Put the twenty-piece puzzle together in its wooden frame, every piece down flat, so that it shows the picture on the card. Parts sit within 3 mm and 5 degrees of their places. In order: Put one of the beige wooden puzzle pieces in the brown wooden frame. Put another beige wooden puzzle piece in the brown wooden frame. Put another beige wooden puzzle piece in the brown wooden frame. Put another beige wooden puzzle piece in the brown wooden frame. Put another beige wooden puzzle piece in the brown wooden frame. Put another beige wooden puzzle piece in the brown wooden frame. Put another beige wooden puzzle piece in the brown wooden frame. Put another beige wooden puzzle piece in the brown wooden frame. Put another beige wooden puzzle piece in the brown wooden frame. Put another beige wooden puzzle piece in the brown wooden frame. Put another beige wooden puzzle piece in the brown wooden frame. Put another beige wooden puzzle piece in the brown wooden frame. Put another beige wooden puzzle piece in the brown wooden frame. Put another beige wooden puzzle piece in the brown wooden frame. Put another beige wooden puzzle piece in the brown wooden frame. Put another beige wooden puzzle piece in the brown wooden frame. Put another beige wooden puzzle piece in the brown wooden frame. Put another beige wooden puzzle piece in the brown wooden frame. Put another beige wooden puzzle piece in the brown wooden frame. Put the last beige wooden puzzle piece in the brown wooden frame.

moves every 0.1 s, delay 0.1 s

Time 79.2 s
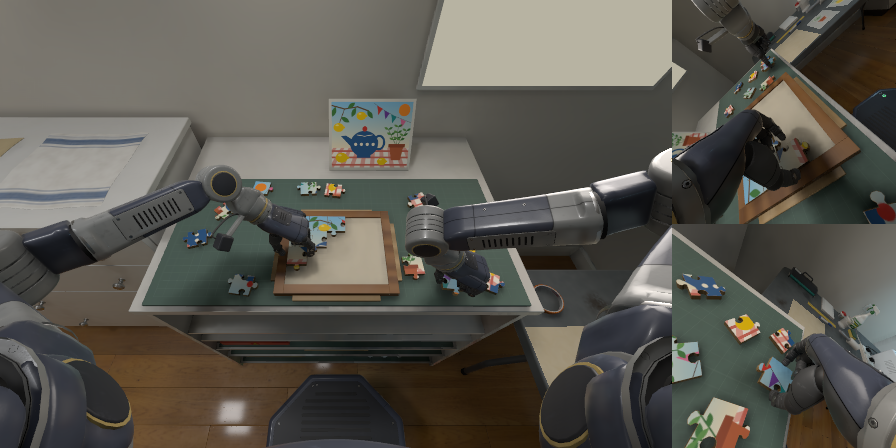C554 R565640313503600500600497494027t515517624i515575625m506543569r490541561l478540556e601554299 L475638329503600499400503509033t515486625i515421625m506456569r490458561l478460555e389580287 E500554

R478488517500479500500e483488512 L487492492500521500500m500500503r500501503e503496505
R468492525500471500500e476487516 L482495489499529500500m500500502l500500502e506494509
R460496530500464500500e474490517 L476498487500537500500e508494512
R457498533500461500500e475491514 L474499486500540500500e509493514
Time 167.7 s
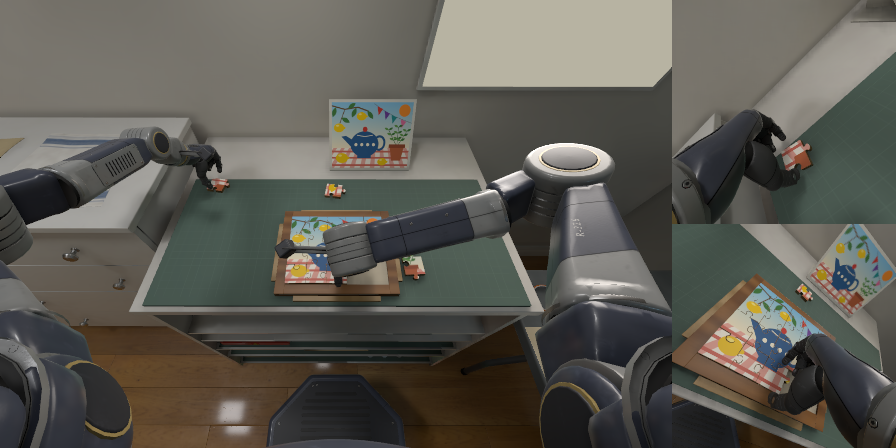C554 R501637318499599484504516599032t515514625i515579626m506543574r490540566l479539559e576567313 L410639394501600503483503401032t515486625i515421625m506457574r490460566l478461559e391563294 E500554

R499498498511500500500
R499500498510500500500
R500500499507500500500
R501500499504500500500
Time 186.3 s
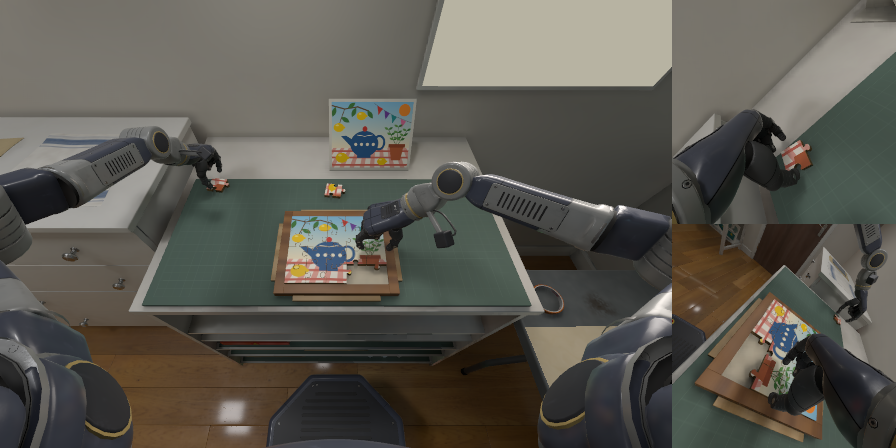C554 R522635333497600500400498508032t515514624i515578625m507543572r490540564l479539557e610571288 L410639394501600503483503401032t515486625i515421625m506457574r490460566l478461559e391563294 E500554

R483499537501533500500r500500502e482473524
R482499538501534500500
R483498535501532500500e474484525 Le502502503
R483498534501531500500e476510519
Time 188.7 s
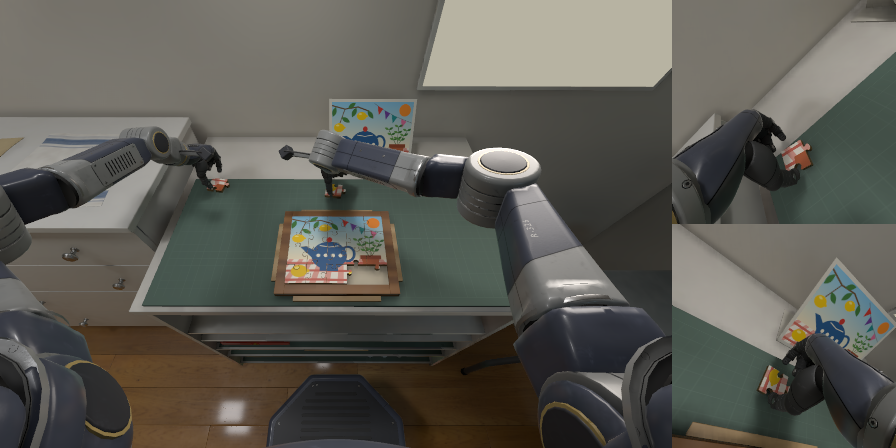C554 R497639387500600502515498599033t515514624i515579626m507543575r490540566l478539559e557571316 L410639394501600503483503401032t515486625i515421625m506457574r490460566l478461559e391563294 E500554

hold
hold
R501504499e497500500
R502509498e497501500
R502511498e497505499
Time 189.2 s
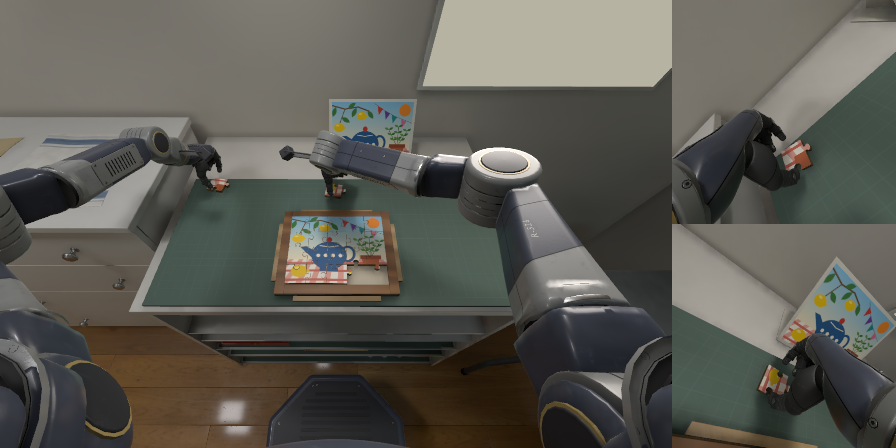C554 R497640387500600502515498599033t515514624i515579626m507543575r490540566l478539559e557571316 L410639394501600503483503401032t515486625i515421625m506457574r490460566l478461559e391563294 E500554

R501510498
R501507499501500500500
R501504499
R501502499
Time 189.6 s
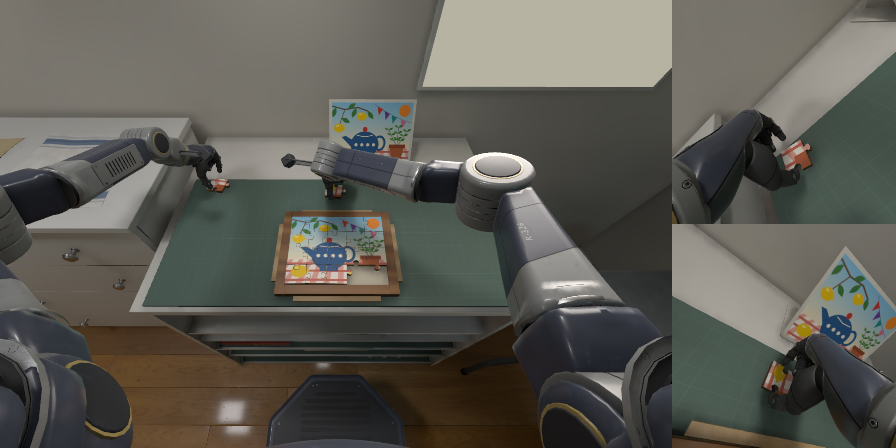C554 R497645387500600503515497599033t515514624i515579626m507543575r490540566l478539559e557573316 L410639394501600503483503401032t515486625i515421625m506457574r490460566l478461559e391563294 E500554

R501501499
hold
hold
R501499498
hold
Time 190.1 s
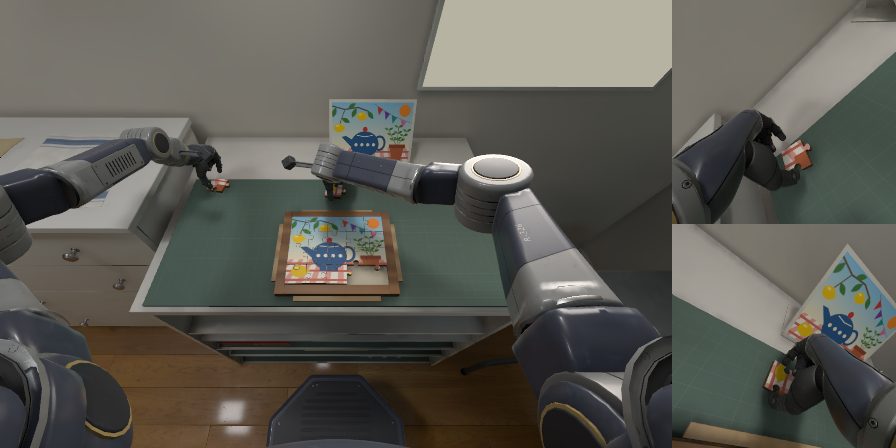C554 R497646387500600503515497599033t515514624i515579626m507543575r490540566l478539559e556574316 L410639394501600503483503401032t515486625i515421625m506457574r490460566l478461559e391563294 E500554

Rt500504500i500495500
R501499499t500505500i500494500
Rt500505500i500494500
Rt500500499i500497500
Rt500504500i501494499m500500498r500500499l501500499
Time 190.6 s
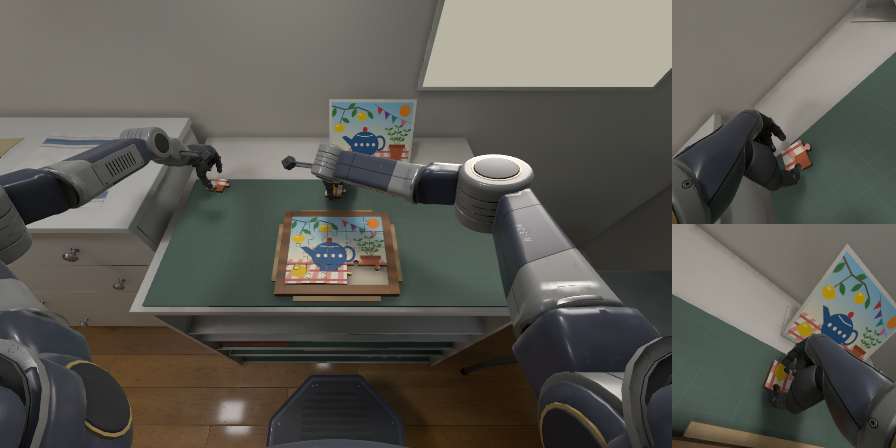C554 R497646387500600503515497599028t515517624i515576626m507543575r490540566l478539559e557574316 L410639394501600503483503401032t515486625i515421625m506457574r490460566l478461559e391563294 E500554

Rm500500497r500500497l501500498
Rt501506500i501494499m500500497l501500497
Rm500500497r500500497
Rm500500497r500501498l500501498
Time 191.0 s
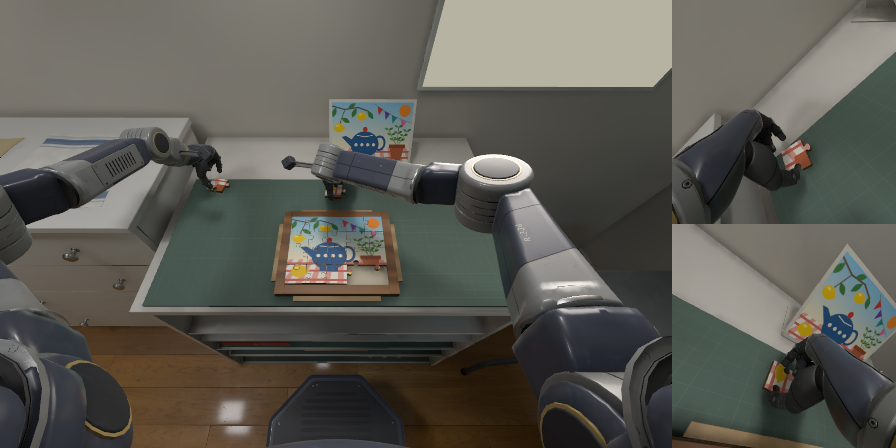C554 R497646387500600503515497599028t515516625i515574626m507543572r490540564l479539557e557574316 L410639394501600503483503401032t515486625i515421625m506457574r490460566l478461559e391563294 E500554

Rr500501498
hold
R501498499
R501492499
R501486498
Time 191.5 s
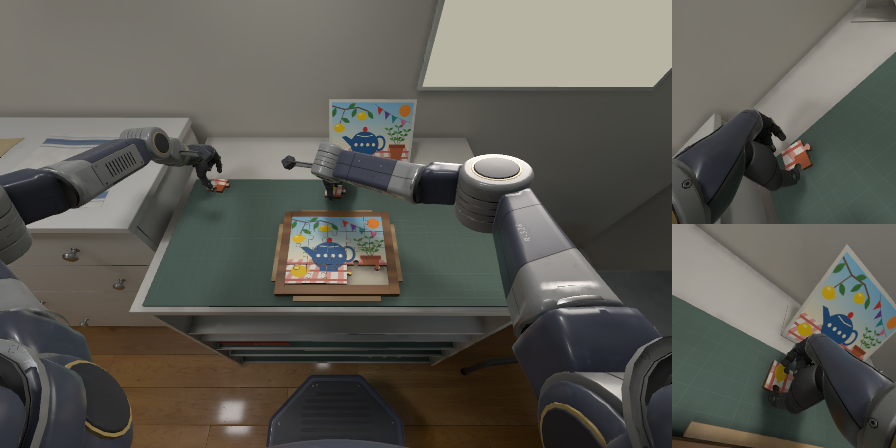C554 R497645387500600503515497599028t515516625i515574626m507543569r490541561l479540555e557574316 L410639394501600503483503401032t515486625i515421625m506457574r490460566l478461559e391563294 E500554

R502482495500497500500
R503480490500494500500
R506483480500487500500e527490498
R508488469500479500500e539491494
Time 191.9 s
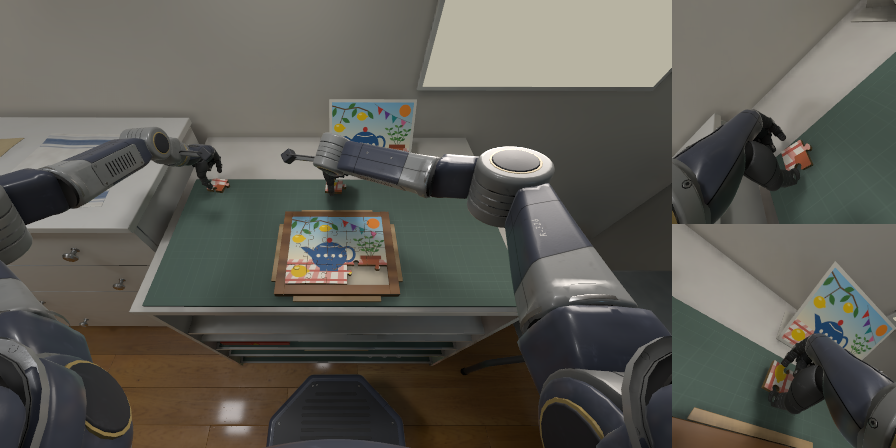C554 R498637384500600503508497600028t515516625i515574626m507543569r490541561l479540555e561571316 L410639394501600503483503401032t515486625i515421625m506457574r490460566l478461559e392563294 E500554

R510492457500471500500e549493488
R512496447499464500500e554493482
R513498442499460500500e552492478
R513499440499459500500e546491476
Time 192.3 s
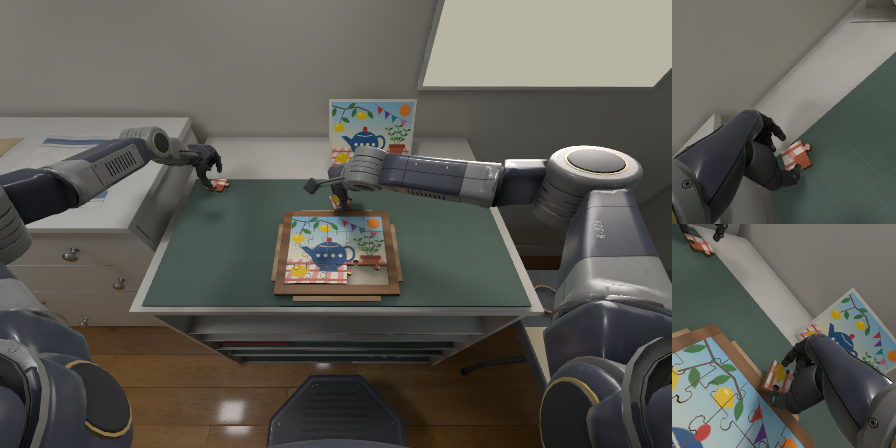C554 R502634364499600503461497592028t515516625i515574626m507543569r490541561l479540555e582566311 L410639394501600503483503401032t515486625i515421625m506457574r490460566l478461559e391563294 E500554

R513500439499458500500e538484477
R512501440499458500500e529475481
R512502444499461500500e523482483
R511502450499465501500e521500482
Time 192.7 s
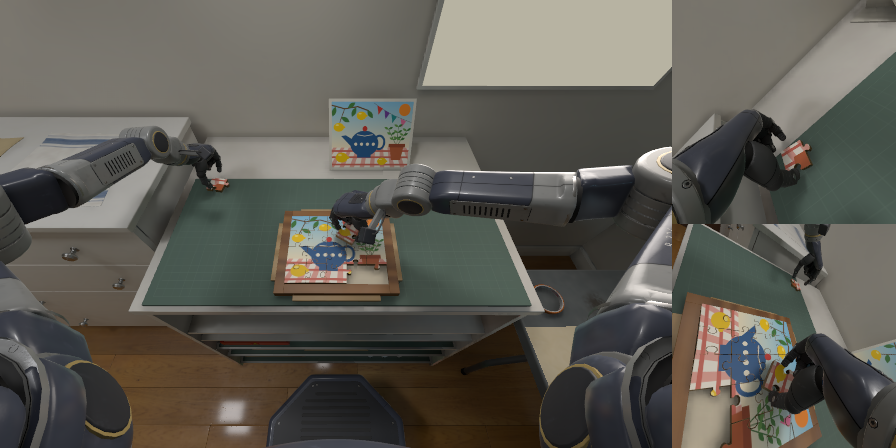C554 R507634338499600502414498551028t515516625i515574626m507543569r490541561l479540555e599559301 L410639394501600503483503401032t515486625i515421625m506457574r490460566l478461559e391563294 E500554

R509504458499471501500e517513484
R506505466499476501500
R504506475499482500500
R503507483500488500500
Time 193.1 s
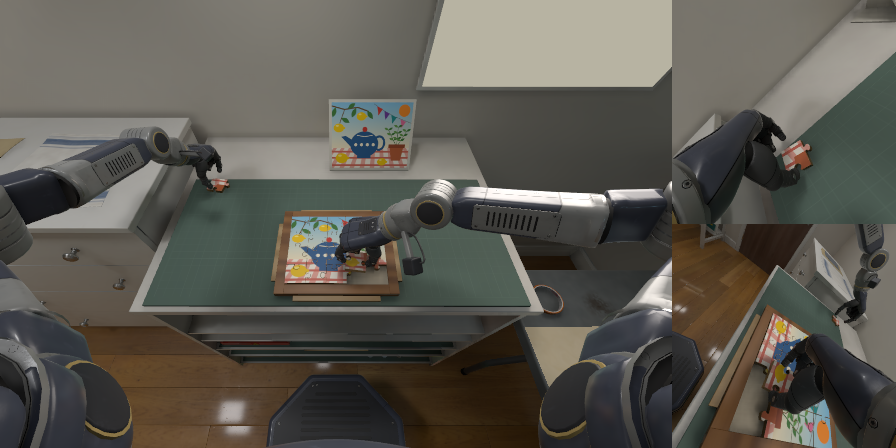C554 R510637321497600501401497512028t515516625i515574626m507543569r490541561l479540555e606562293 L410639394501600503483503401032t515486625i515421625m506457574r490460566l478461559e391563294 E500554

R502506489500493500500
R502504493499497500500
R501502496499498500500
R501501498
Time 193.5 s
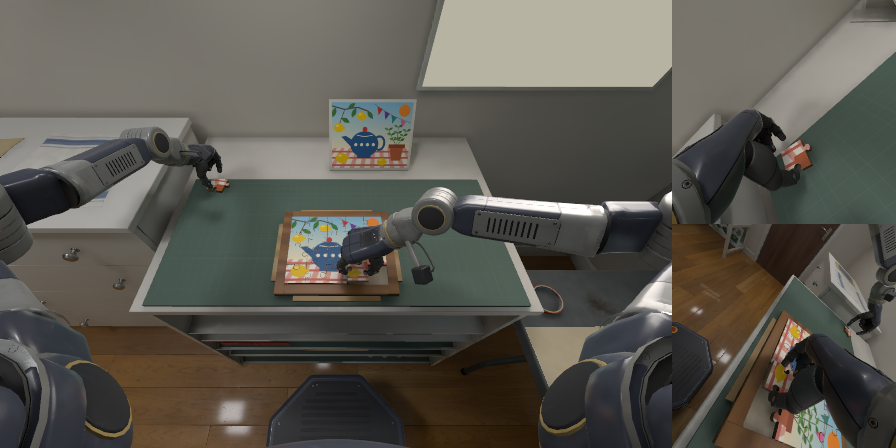C554 R511639317497600500400497503028t515516625i515574626m507543569r490541561l479540555e608566292 L410639394501600503483503401032t515486625i515421625m506457574r490460566l478461559e391563294 E500554

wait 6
R500500499
hold
R499500499
hold
hold
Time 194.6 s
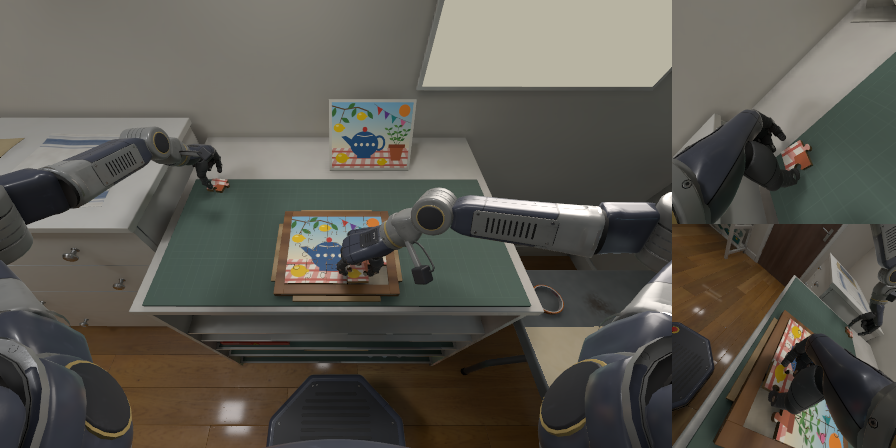C554 R511639317497600500400497502028t515516625i515574626m507543569r490541561l479540555e607567292 L410639394501600503483503401032t515486625i515421625m506457574r490460566l478461559e391563294 E500554

R501499499
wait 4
R500500500500501500500 L500504499
L499509499
R501500499 L499511499
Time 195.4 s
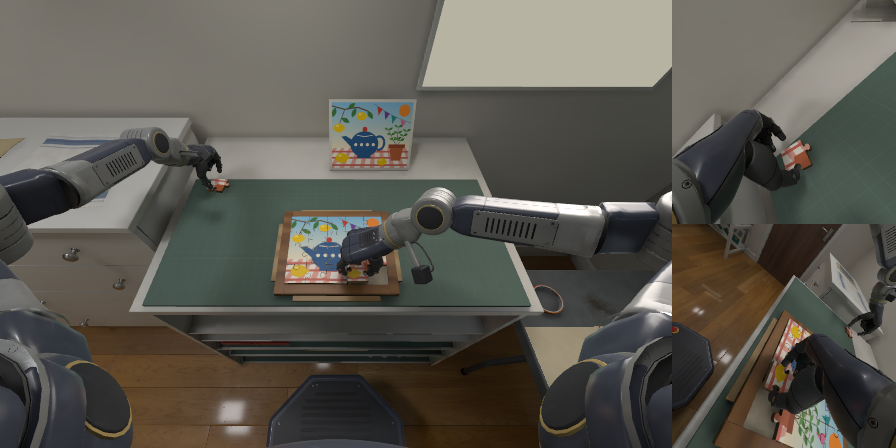C554 R511639317497600500400497503028t515516625i515574626m507543569r490541561l479540555e607567292 L410640394501600503483503401032t515486625i515421625m506457574r490460566l478461559e391564294 E500554

R501501499 L500509499
L501507499e504504504
R500501499 L500504499
R500501499e499498502 L500501499
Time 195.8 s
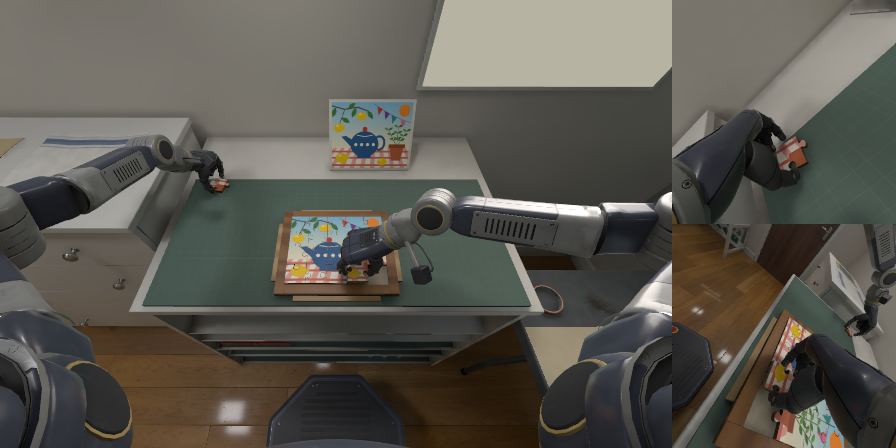C554 R511640317497600500400497503028t515516625i515574626m507543569r490541561l479540555e607567292 L410644394501600503483503401032t515486625i515421625m506457574r490460566l478461559e392566295 E500554

R501502499 L501500498
hold
hold
L500499499
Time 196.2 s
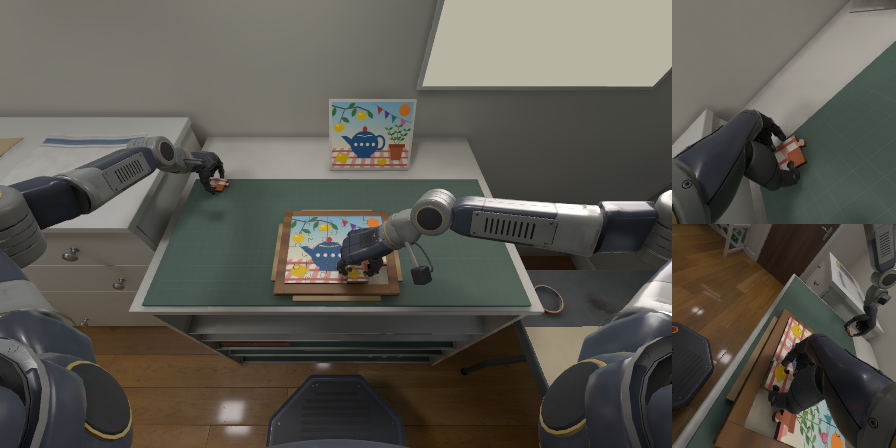C554 R511640317497600500400497503028t515516625i515574626m507543569r490541561l479540555e607566292 L410645394501600503483503401032t515486625i515421625m506457574r490460566l478461559e392566295 E500554

R500500499
L501499499500501500500
L501499499
hold
hold
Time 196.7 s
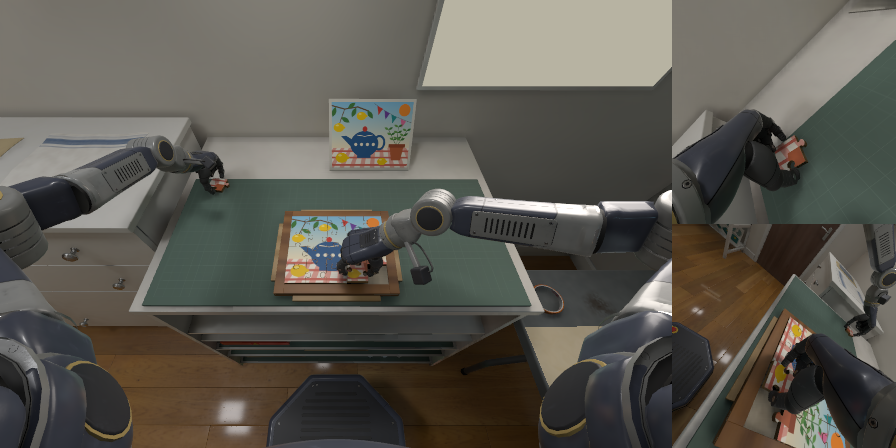C554 R511640317497600500400497503027t515516625i515574626m507543569r490541561l479540555e607566292 L409645394501600503482503402032t515486625i515421625m506457574r490460566l478461559e392567295 E500554

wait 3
Rt500503500i500498500 Lt501495500i500505500
Rt500501500i500499500 L501500499
Rt500498500i500502500 Lt500495500i500505500
Rt500497500i500503500 Lt500498500i500501500
Rt500496500i500504500 Lt500495499i500504499m500500498r500500498l501500499
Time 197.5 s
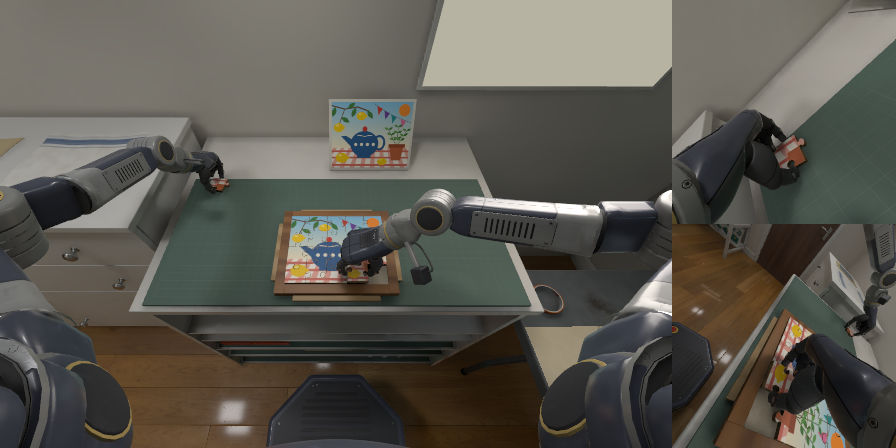C554 R511640317497600500400497503030t515515625i515575626m507543569r490541561l479540555e607566292 L409645394501600503482503402028t515484625i515425626m506457574r490460566l478461559e393567295 E500554

Rt500498500 Lm500500497r500500497l501500498
Rt501500500 Li500505499m500500497l501500497
Rt500501500i500502500 Lm500500497r500500497
Lm500500497l500499498
Li501504500r500499498
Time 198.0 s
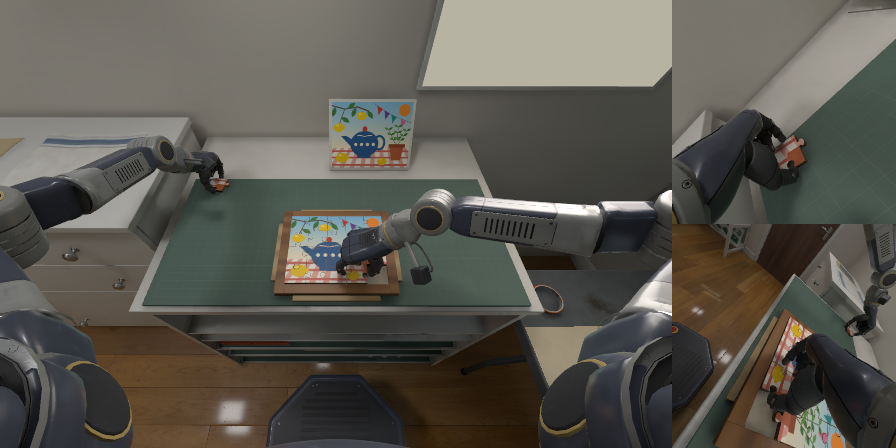C554 R511640317497600500400497503033t516513625i515578626m507543569r490541561l479540555e607566292 L410645394501600502482503402027t515483624i515425625m506457571r490460563l479461557e393567295 E500554

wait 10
Ri501500500
hold
L500500499
hold
Ri500499500
L500500499
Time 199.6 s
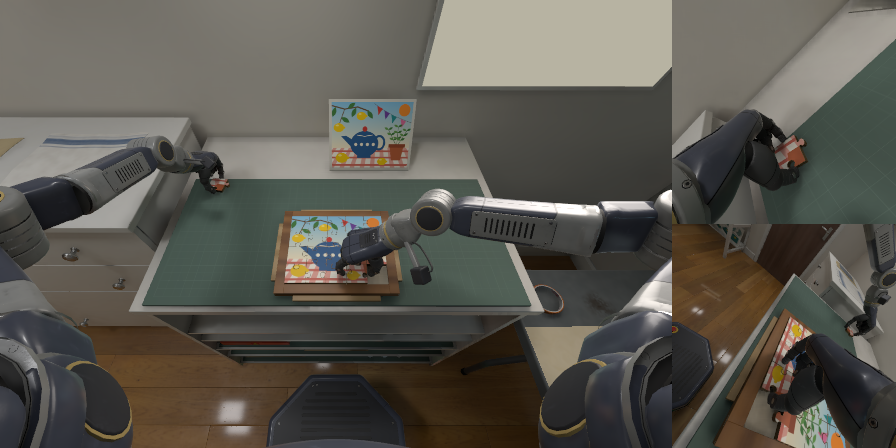C554 R511640317497600500400497503033t515513625i516578626m507543569r490541561l479540555e607566292 L409645394501600503482503402027t515483624i515426625m506457569r490459561l479460555e393567295 E500554

Ri499499500
L500499499
R500496499 L500493499
R501492499500501500500 L501485499
R505489500501502500500i500501500m500500502r500500502l500500502 L504480497500502500500
R510486502501503500500t500501500m500500504l500499502 L508479493500505500500
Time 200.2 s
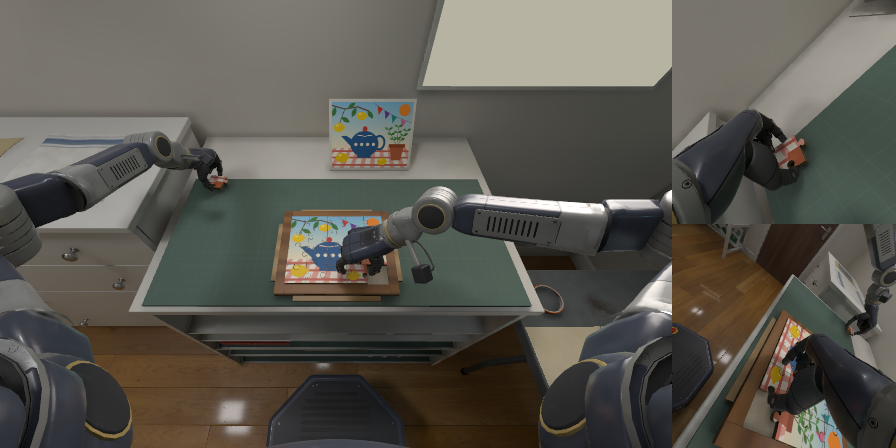C554 R511639317497600499400497503033t515513625i515578626m507543569r490541561l479540555e607565292 L409642394501600503482503402027t515483624i515425625m506457569r490459561l479460555e392565294 E500554

R520485505500507500500r500499503l500499503 L517481488500512500500e494493493
R531486508500512500500i500501500m500500503r500500502 L526486482500519500500e493500491
R543485513500516500500r500500502e523486465 L536491475500527500500e494506493
R553484516500519500500r500500502l500500501e525486459 L544496470500533500500e496512493
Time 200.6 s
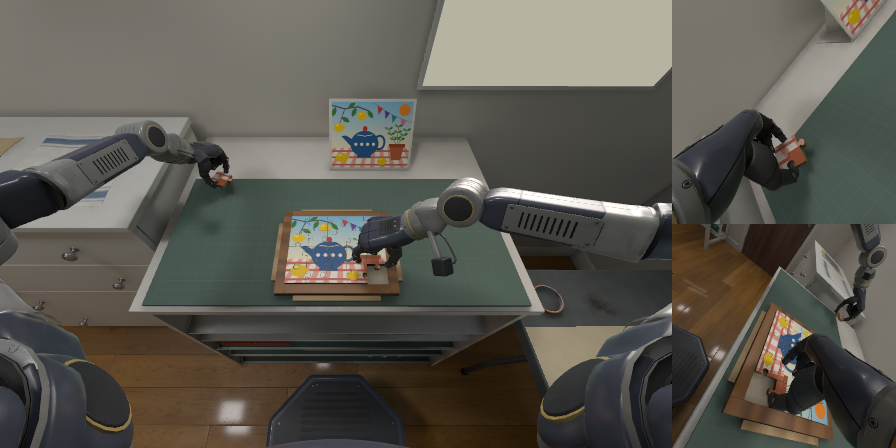C554 R522632320497600501402497518033t515514625i515579625m507543573r490541565l478539558e614561284 L418635388501600502460502408027t515483624i515425625m506457569r490459561l479460555e389562291 E500554

R558484517500521500500e521488455 L548498468500535500500e500514498
R559485517500522500500e517489457 L549499467500536499500e503515501
R556486517500521500500e511490463 L550499466500537499500e508514508
R551487516500519500500e507491470 L550500466499538500500e512512511
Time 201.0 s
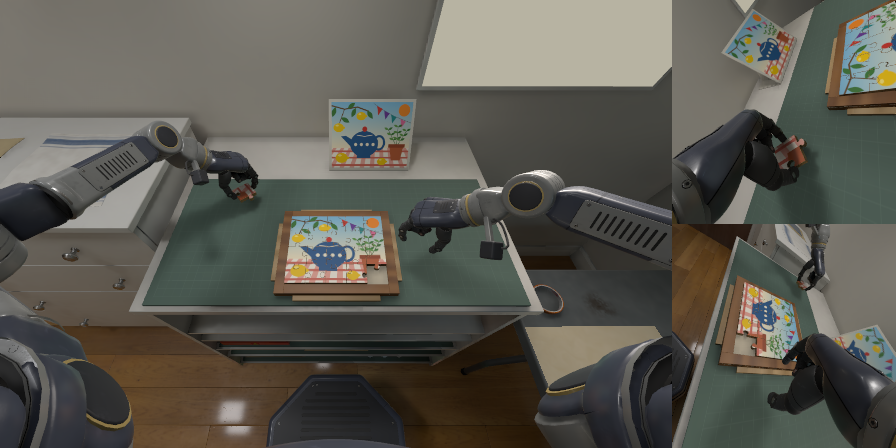C554 R548625329497600502413497549033t515514625i515579625m507543574r490540566l478539559e623555264 L439634374502600502418503443027t515483624i515425625m506457569r490459561l479460555e387567289 E500554

R542489513500516500500 L550500467499537500500e516508516
R533491510500513499500 L550500467499537499500e520505520
R524493507500509499500 L549500466500537499500e523504522
R516495505500506500500 L549500466500537500500e528504524
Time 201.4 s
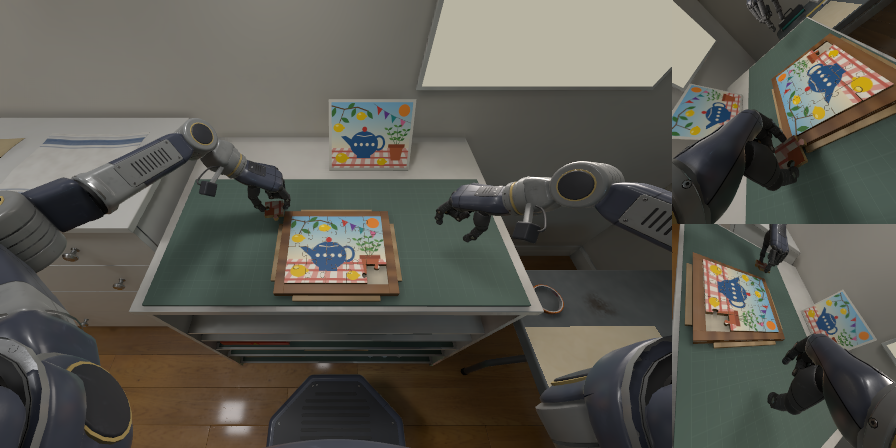C554 R565620334498600502426497567033t515514625i515579625m507543574r490540566l478539559e625551253 L462634359503600501400503497027t515483624i515425625m506457569r490459561l479460555e394571296 E500554

R509497502500504500500 L549500466499537500500t501495500e533502526
R505498501 L549500467499537500500e538502526
R502499500 L548499467500536500500e543501526
R501499499 L548500467500536500500e548500524
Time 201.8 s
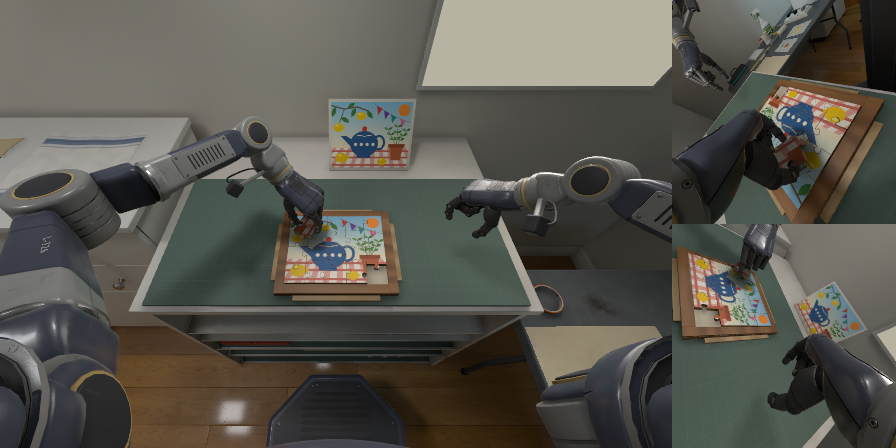C554 R569619336498600502430497571033t515514625i515579625m507543574r490540566l478539559e625551251 L484634344502600499415502552027t515483625i515425625m506457569r490459561l479460555e407571306 E500554

L549500466500537500500e553499521
L548500467500536500500e559499518
L545500469500534500500e561500513
L541502471500531500500e559500507
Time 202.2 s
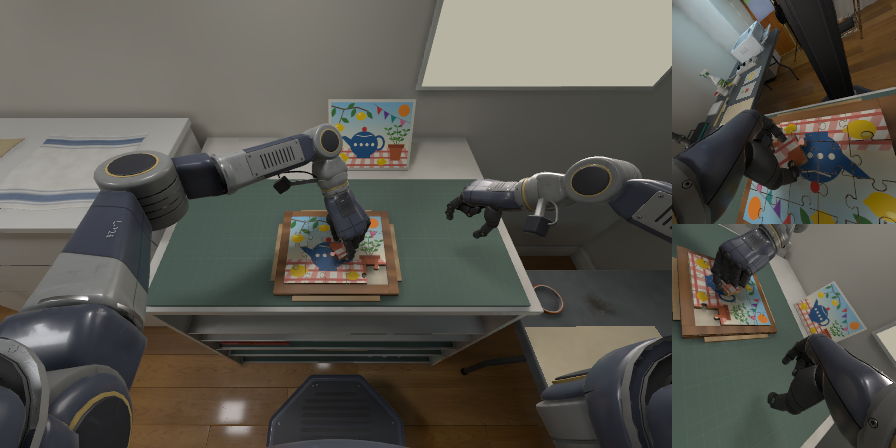C554 R569619335498600502429497571033t515514625i515579625m507543574r490540566l478539559e625551251 L505635330501600498456502590027t515483625i515425625m506457569r490459561l479460555e430571315 E500554

L534504476500526500500e550500501
L526505481500520500500e542501498
L518506486500514500500e532502497
L512506490500510499500
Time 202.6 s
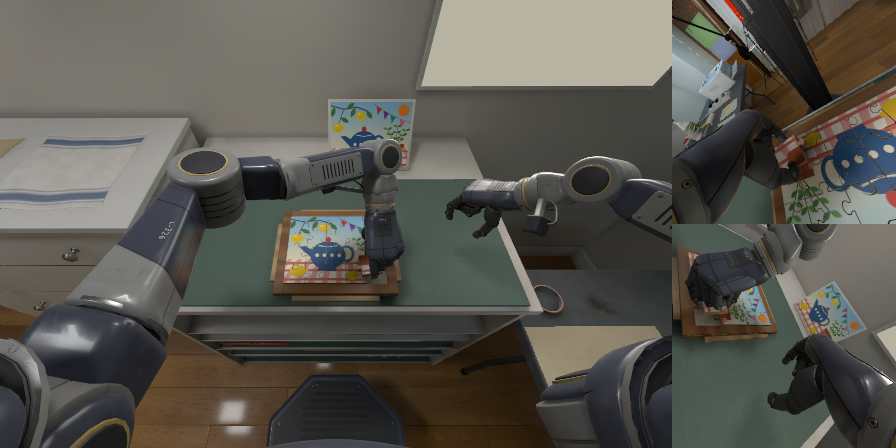C554 R569619336498600502429497571033t515514625i515579625m507543574r490540566l478539559e625551251 L520636320500600498492502600027t515483625i515425625m506457569r490459561l479460555e453571317 E500554

L507505493500506499500
L503504496500503500500
L501502498
L500501498
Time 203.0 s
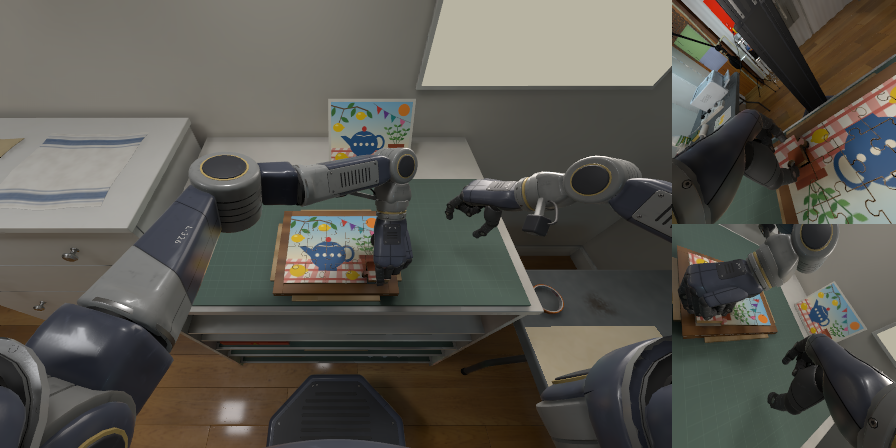C554 R569619336498600502429497571033t515514625i515579625m507543574r490540566l478539559e625550251 L523639318500600497500503600027t515483625i515425625m506457569r490459561l479460555e459572316 E500554

hold
hold
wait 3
L499499499500501500500
hold
